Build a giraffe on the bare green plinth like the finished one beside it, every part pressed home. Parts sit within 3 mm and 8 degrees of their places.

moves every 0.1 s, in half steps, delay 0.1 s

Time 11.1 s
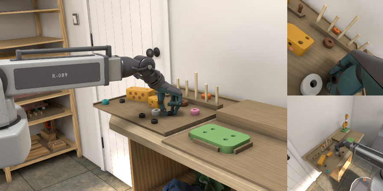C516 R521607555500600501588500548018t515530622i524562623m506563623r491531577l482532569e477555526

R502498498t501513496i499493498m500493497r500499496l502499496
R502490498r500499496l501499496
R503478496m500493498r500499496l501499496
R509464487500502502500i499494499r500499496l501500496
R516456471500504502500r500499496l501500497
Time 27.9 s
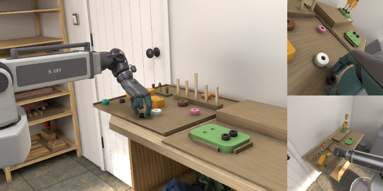C516 R494606554500600500575500434038t515521622i524574623m507574623r491531579l482532570e455554551

hold
hold
R502500498
hold
hold
R503500496
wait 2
Rt500501500i500499500m500499500
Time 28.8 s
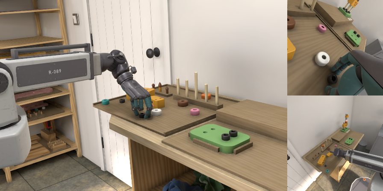C516 R494607554500600500575500434038t515521622i524574623m507574623r491531579l482532570e455555551

Rt500504500i500495500m500495500
Rt500507500i500492500m500492500
Rt500510500i500490500m500490500
Rt500511500i500494500m500494500
Rt500506500i500494499m500494500
Rt500500499i500498499m500498499
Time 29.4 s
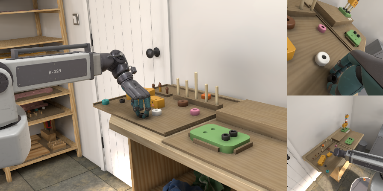C516 R494606554500600500575500434019t515530623i524565623m507565623r491531579l482532570e455555551

Rt501504498i499496499m499495498r500500498l500500499
Rt501510496i499495499m499494497r500499496l501499497
Rt501513496i499495499l502499496
Ri499494499r500499496l502500496
R502494498m500494498r500499496l502500496
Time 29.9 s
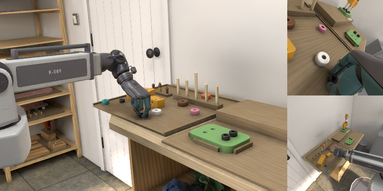C516 R494607554500600500575500434017t515531622i523563623m506563623r491530576l483531567e455555551

R502486498r500499496l501499496
R509472494500498500500r500499496l501499496
R519458486500496500500r500499496l500499496
R537456471500490500500r500499496
R559466453500484500500r500499496l500500498
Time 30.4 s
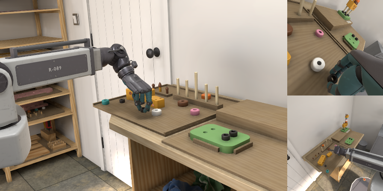C516 R496599552500600500576500435017t515531622i523563623m506563623r492529570l484530560e456550549

R576474438500478500500r500499496l500501498
R584478427500476500500
R585480421500476500500r500500496l500501499
R582484417500476498500
R577488411500476498500
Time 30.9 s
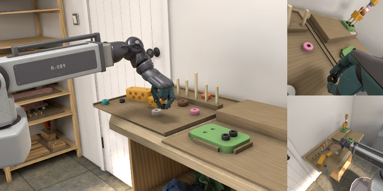C516 R516593534499600500588501452017t515531622i523563623m506563623r492528566l483531557e469544532

R572490408498474498500
R568492404498474498500
R563496400500474498500
R558500406500476498500
R552504413498478498500
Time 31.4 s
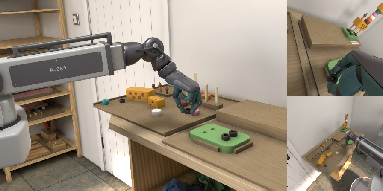C516 R534591509499600501597501475017t515531622i523563623m506563623r492528565l483531557e482542507

R545510429498482498500
R533516447500486500500t500511497r500501498l501500500
R521518466500490500500
R514514480
R508508491
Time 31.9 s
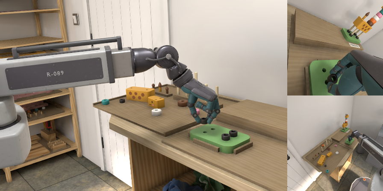C516 R543594495499600500599501489017t515531622i523563623m506563623r492529565l483531556e491544491

R503504496500500500500
hold
hold
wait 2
R502500502
hold
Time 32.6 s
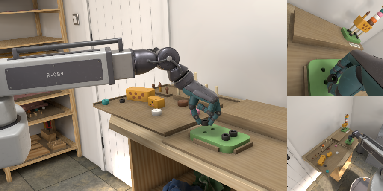C516 R544594494500600500599500489017t515531622i523563623m506563623r492529564l483531556e491545489

hold
R500502500
R500510502
R500518502
R502522502
R502522500
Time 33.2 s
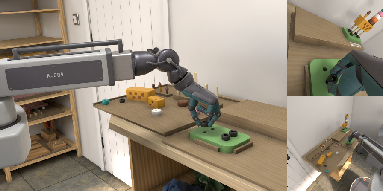C516 R543596494500600500599500489017t515531622i523563623m506563623r492529564l483531556e491546490

R502516500
R502510500t500508497i500496499m500496498
R502506500t500503499i500499499m500499499r500500499
R500504500t500499500i500501500m500501500r500500499
Rr499500500
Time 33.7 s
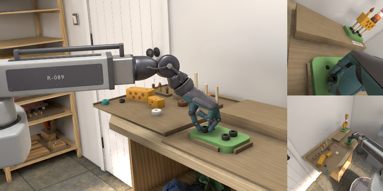C516 R544600495500600500599500489018t514530622i524563623m506563623r492529564l483531556e491549490

Rt500499500i500501500m500501500r499500500
Rt500499500i500501500m500501500r500500499
Rt500497500i500503500m500503500r500500499
Rt500494500i500507500m500507500r500500503l500499504
Ri500507500m500507500r500501506l499500505
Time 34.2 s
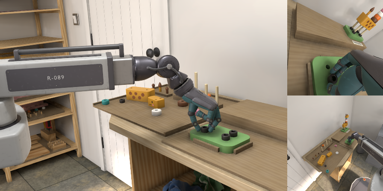C516 R543600495500600500599500489022t514528622i524565623m506565623r492528565l483531556e491550490

R502498500l499500509
R502486502l500500506
R498470508r500501503l500500506
R489458524r499501503l500500505
R478456549500502500500t501498500i500502500m500502500r499501503
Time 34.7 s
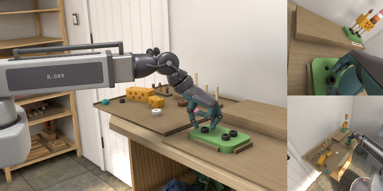C516 R543597495500600500599500489034t514523622i524572623m506572623r492530572l482531565e491547491

R464466578500506500500r499501503l500501502
R454480599500506500500r500501503l501501502
R447488612500506500500
R445492613500506500500l500501502
R443494613500506500500
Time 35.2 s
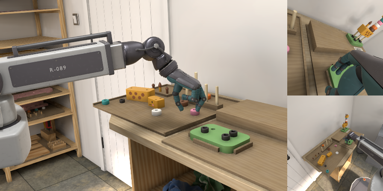C516 R533589517500600500599500484038t515521622i524574623m506574623r491531577l482531569e481541509

R441496612502506502500
R435498609502508502500l500501501
R432500607502508502500
R430502604502506502500
R428504604502506502500
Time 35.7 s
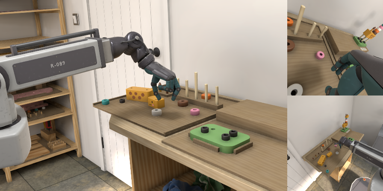C516 R515588546501600499597499477038t515521622i524574623m506574623r491531578l481532570e468540534

R428506604502506500500
R428510604500506500500
R428512604500506502500
R430514604502506502500
R430516602502506502500
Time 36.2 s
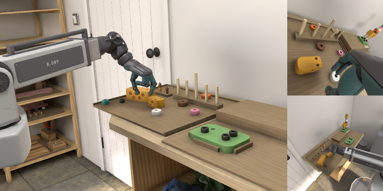C516 R495590575501600499596499471038t515521622i524574623m506574623r491531578l481532570e452541559

R431518600502506502500
R436518593502506502500
R445520583502506502500
R458520565
R470520547500502502500
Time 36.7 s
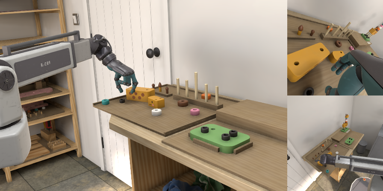C516 R477594600501600500594499465038t515521622i524574623m506574623r491531578l481532570e439545584

R482514527
R491508515502502502500
R499504504
hold
hold
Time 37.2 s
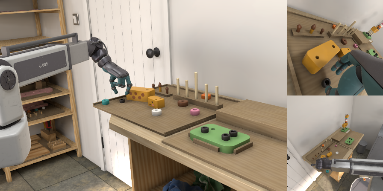C516 R472598608500600500593500464038t515521622i524574623m506574623r491531578l481532570e436547591

hold
hold
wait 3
R503508496
R503518496
R501526496
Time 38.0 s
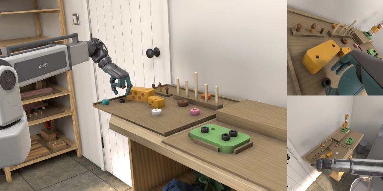C516 R472599608500600500593500464038t515521622i524574623m506574623r491531578l481532570e436548591

R500528498
R500526498
R502522498
R502514498
R502508498
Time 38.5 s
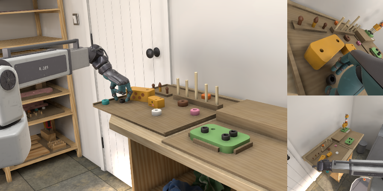C516 R472606607500600500593500464038t515521622i524574623m506574623r491531578l481532570e435554591

R502504500
R502502500
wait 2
Rt500502500i500499500m500498500
Rt500505500i500496500m500495500
Rt500508500i500492500m500491500
Rt500510500i500490500m500489500
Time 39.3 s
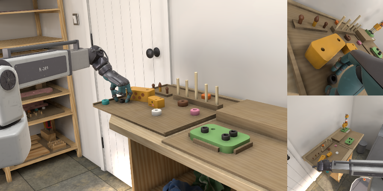C516 R471606607500600500593500464035t515523622i524573623m506572623r491531578l481532570e435555591

Rt500511500i500489499m500490500
R502500498t500503500i500495500m500495500
Rt500501499i499500500m500498499
Rt500506498i499498500m500496498r500499498l501500499
Rt501511496i499496499m500494497r500499496l502499496
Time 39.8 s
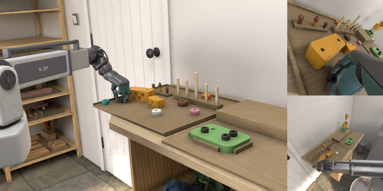C516 R472606607500600500593500464020t515529623i524564623m506564624r491531578l481532570e435555591

Rt501513496i499494499
R502498498t501513496i499494499m500492498r500499496l502499496
R502488498m500492497r500499496l502499496
R505478495i499493498r500499496l501499496
R513464484i500494499r500499496l501499496
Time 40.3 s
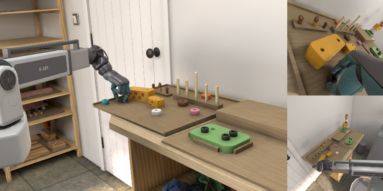C516 R471605607500600500593500464018t516530622i523563623m506563623r492530574l483531565e435554591

R524454470r500499496l501499496
R542458443r500499496
R559468420500502500500r500499496l500500498
R572476404r500499496
R578478397500502500500
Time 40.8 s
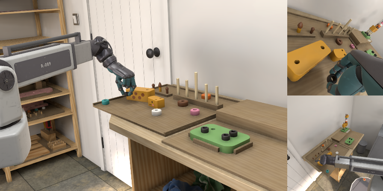C516 R480596596500600500593500463018t516530622i524563623m507563623r492528568l484530559e442546580

R579480393r500500497l500501499
R579482393498504498500
R581486394498504498500
R581488394r500501497
R581490394500502500500
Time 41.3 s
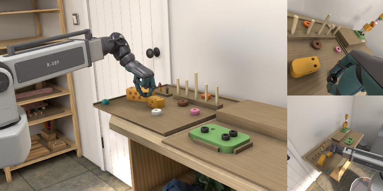C516 R500590568500600500592500461018t516530622i524563623m507562623r492528565l483531557e458542556

R581492394500504500500
R581494392
R581496392498502498500
R581500394498504498500
R581504394
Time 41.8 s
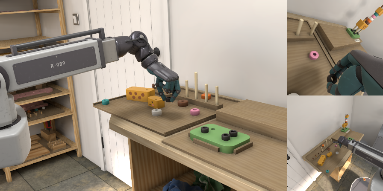C516 R519588542499600501591501459018t516530622i524563623m507562623r492529564l483531557e475540533

R581506394
R581508394498502500500
R575510403498504500500
R566512413
R550518433
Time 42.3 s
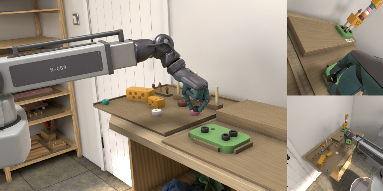C516 R542590511499600500590501457018t516530622i524563623m507562623r492529564l483531557e493541511

R539522451500502498500
R524518472
R513514486
hold
R504502499
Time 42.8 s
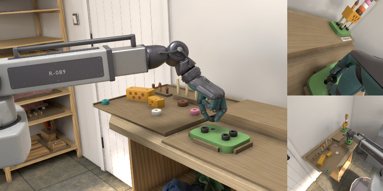C516 R551594499500600501590501456018t516530622i524563623m507562623r492529564l483531557e500544502

R502500500
hold
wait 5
R500512502
R502520502
R502524500
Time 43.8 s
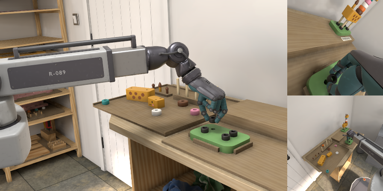C516 R551595499500600500590500456018t516530622i524563623m507562623r492529564l483531557e500546502

R500522498
R500516500
R502510500t501510497i499496499m499495498
R502506500t500503499i500499500m500498499r500500499
R502504498t500499500i500501500m500501500r500500501
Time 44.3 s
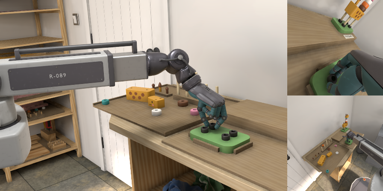C516 R551600500500600500590500456018t516530622i524563623m506563623r492529564l483531557e500549502

Rr499500500
Ri500501500m500501500r500500499
R500502500t500499500i500501500m500501500r500500499
Rt500497500i500503500m500503500
Rt500493500i500508500m500507500r500500503l500500503
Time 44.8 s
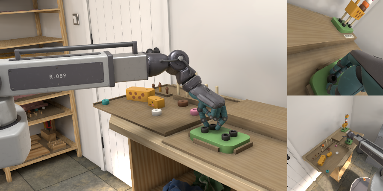C516 R551601499500600500590500456021t515528622i524564623m506565623r493529565l483531557e500550502

R502500500i500508500m500508500r499501507l500500505
Rr499501505l500499507
Rt500499500i499502500r499500503l500501508
R502490500t500501500r500501503
R502478500r500501503l500501504
